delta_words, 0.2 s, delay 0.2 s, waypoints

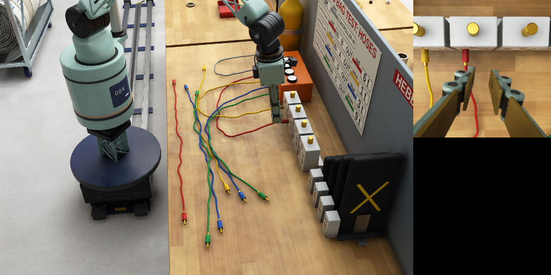R 206 991 1279, 14 99 -1, -6 0 -100, 28. Base. Camera 1895, -3 65 76, 100 4 0

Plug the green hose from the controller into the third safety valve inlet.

R left 20 near 90 cw 13 B500500500
